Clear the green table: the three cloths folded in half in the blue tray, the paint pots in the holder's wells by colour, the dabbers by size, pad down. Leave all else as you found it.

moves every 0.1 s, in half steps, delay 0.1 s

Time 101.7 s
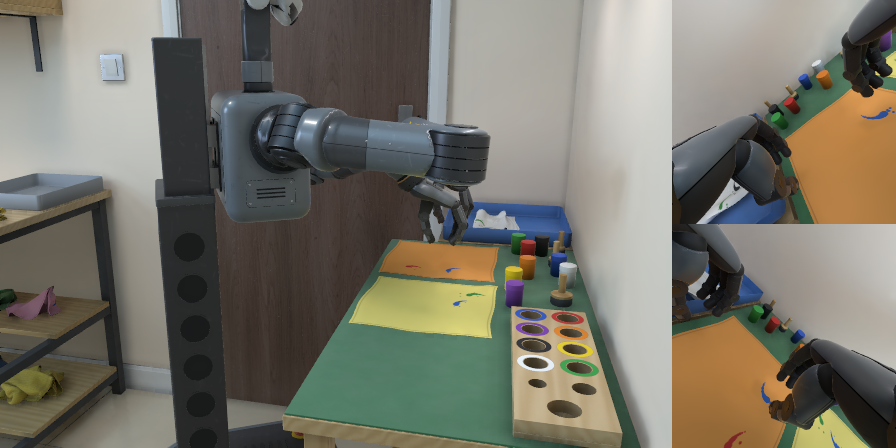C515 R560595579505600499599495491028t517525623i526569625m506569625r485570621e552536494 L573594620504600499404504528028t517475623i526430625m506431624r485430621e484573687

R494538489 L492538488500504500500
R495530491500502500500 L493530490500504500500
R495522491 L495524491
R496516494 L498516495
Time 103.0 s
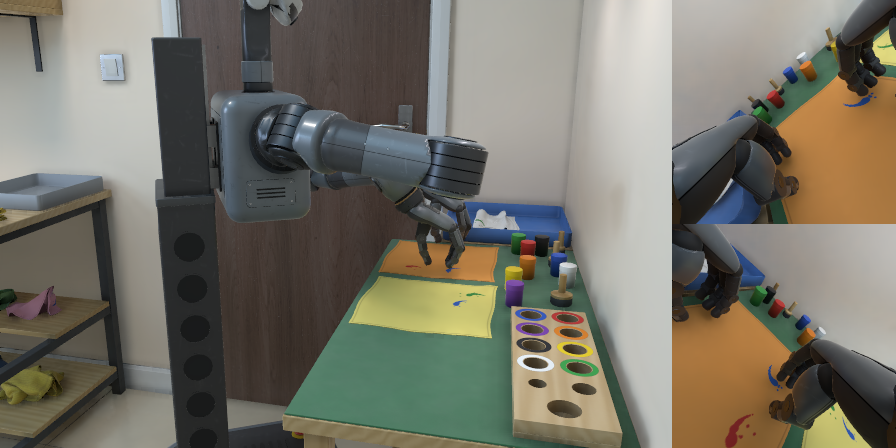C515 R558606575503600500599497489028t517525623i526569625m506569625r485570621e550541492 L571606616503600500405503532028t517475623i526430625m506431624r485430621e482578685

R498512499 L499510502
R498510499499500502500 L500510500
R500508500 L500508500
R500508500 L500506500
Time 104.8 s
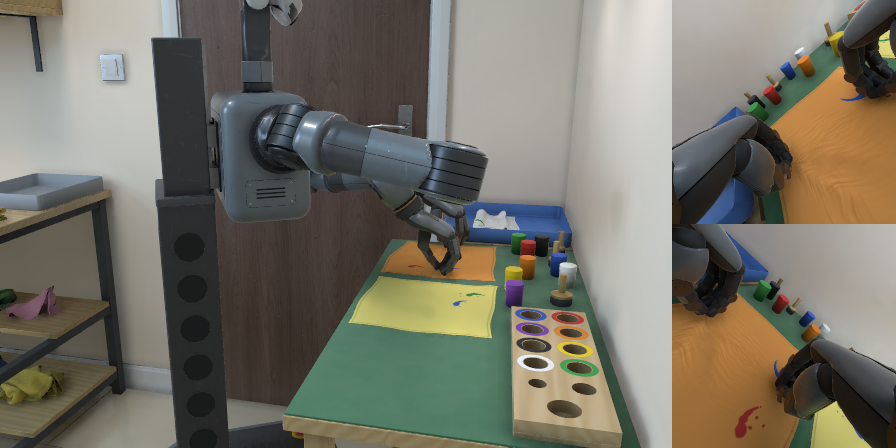C515 R558610575503600499599497489000t518546618i524556622m506558622r486560621e551543493 L571609616503600499405503531000t518453618i525442622m506439623r486439621e481579684

R500502500500500500500t499489504i500505502m500501502r500501500 Lt501494498i499508498
Rt499492502m500500501 Lr500503500
R498504499500500500500t499495502i500501501m500499501r500498500 Lt501495499i500506498r500503500
Rt500499501i500499500m500500499r501494500 Lt501496499i500505499m500504499
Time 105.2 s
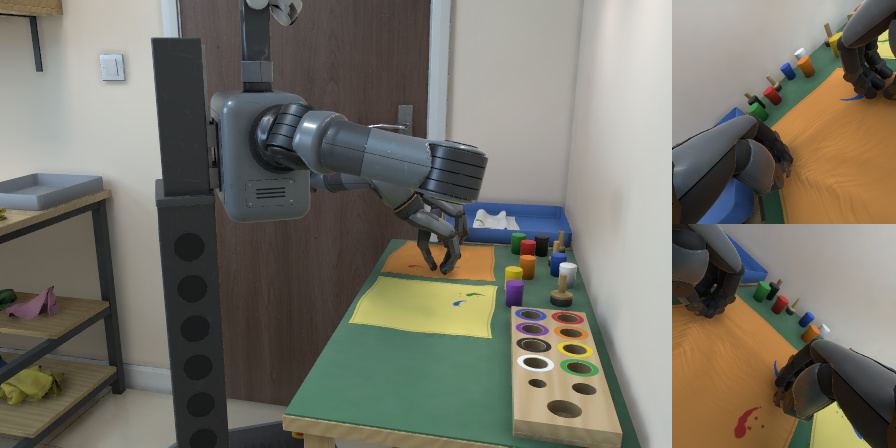C515 R558610575503600499599497489005t517539622i525559624m506560624r486561621e551543493 L571609616503600499405503531000t518453618i524444622m506440623r486443621e480579684

R498506499500500500500t500505499i500496499m500498499 Lt501493498i499507498m500505499
Rt501511496i499492497m500496498 L501504503500500500500t502491496i499508497m500506498r500501500
Rt502516494i499490496m500495498 Lt502487494i499511496m500507498r500501500
Rt502519492i499490496m500495498 Lt502486493m500508497
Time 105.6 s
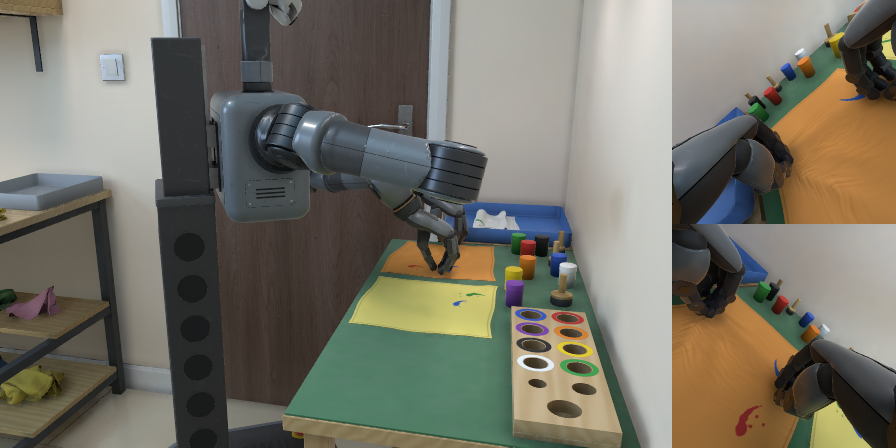C515 R557610575504600500599496489000t517541622i524556623m506558623r487555621e551543493 L571609616503600499405504532000t517453619i524445623m506441624r487445621e480579684

Rt503519490i499489495m500495498r500499500 Lt503482490i499514494m500509496r500501500
Rt505527484i499483492m500493497 L499504502t504475485i499518491m500512495r500501500
Rt501492504i500503502m500502503r500497500 L499504502500500500500t505475485r500501500
Rt501494504i500500502m500500502r501494500 Lt505475485i499518491r500501500
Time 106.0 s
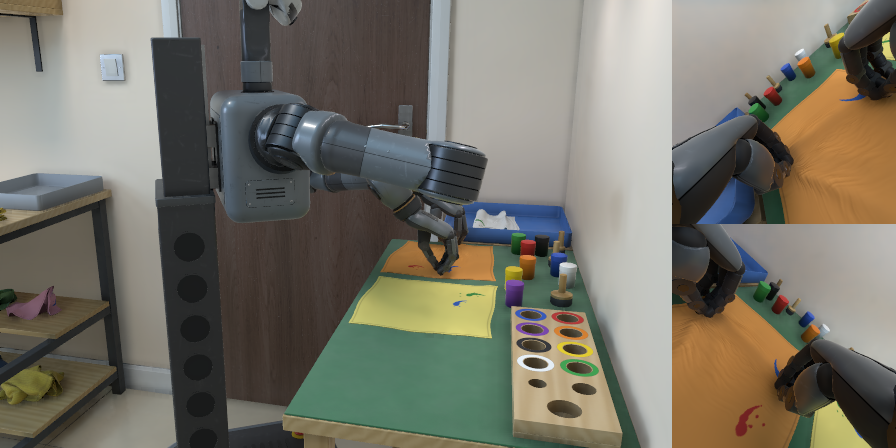C515 R557610575504600500599496489000t516548619i524554623m506554622r487554621e551543493 L570609616503600499405504532000t517452619i524446623m506442624r487446621e480579685

Rt501496504m500498502 L502506501i498519491m500512495r500501500
Rt500500502i500498501m500496501r500496499
Rt501502501i500496500m500496500 Lr500501500
Ri499494499m500494499 Lt506475485r500501500
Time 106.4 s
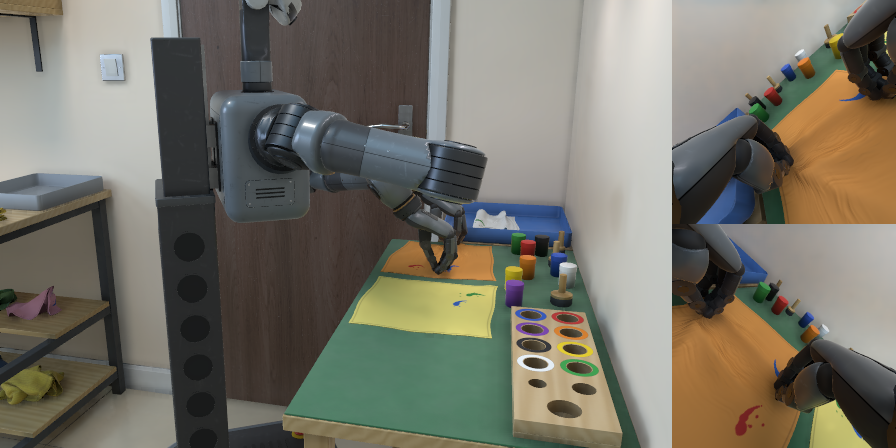C515 R557610575504600500599496489000t516544623i524555625m506553625r487549621e551543493 L570609616504600499405504532000t516451618i524446623m506442624r487447621e480579685

Rt501504499i499493498m500498499 Li498519490m500512494
Rt503520492i499486495m500494497 Lr500501500
Rt506534482i498479490m500490494 Lm500513494
Rt507541475i498475486m500487492
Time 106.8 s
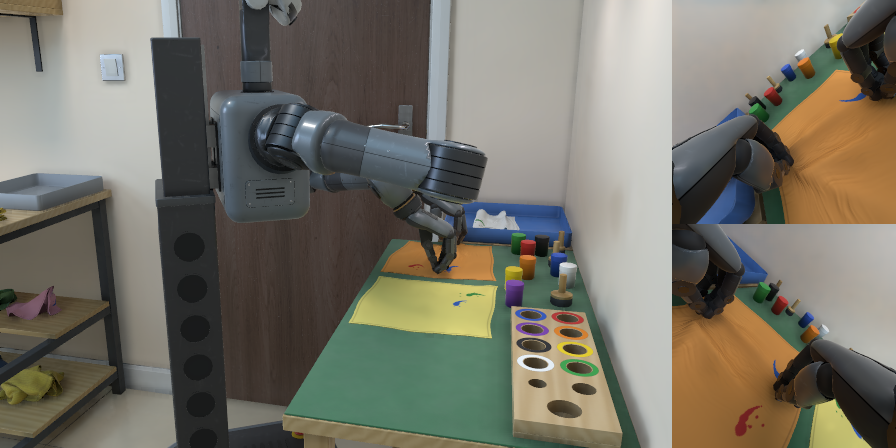C515 R557610575504600500599496489000t516545624i524553625m506551625r487548620e551543493 L570609616504600499405504532000t516451619i524446623m506442624r487448621e480579685

Rt508539476m500487493
hold
Ri498475487m500487493
Rt508536477
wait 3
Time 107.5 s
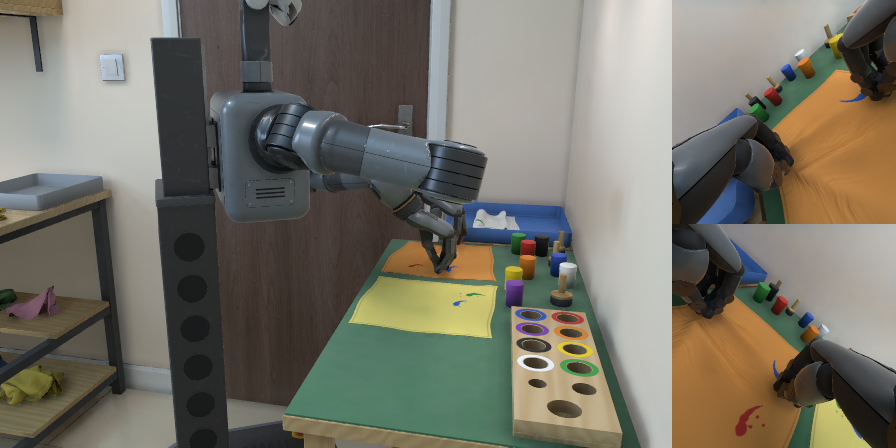C515 R557610576504600500599496489000t515549622i524553625m506551625r487548620e551543493 L570608616504600499405504532000t516451619i524446623m506442624r487449621e480579685

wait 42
R501500498 L502502501
R501494498t508535478i498475487m500487493 L502496501
R502488501499500502500t506525486i499482491m500492495r500502501 L502490501
R502482501t503508496i499491496m500496497r500503501 L500484500t506475485i498520490
R500482500t502489501i501506500m500506499r499508500 L500478500
